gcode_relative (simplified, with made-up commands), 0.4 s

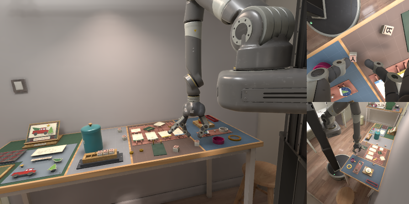R 284 -278 70, 1 0 -100, 100 1 1, 34, tips 0 -30 176, 30 123 159, 0 27 178, -30 123 159. Base. Camera 159 572 433, 37 -91 -21, -93 -36 -7

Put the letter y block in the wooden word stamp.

G91 G1 X-11.5 Y-6.6 Z-17.8 A-0.3 B0.1 C1.0 S33.3
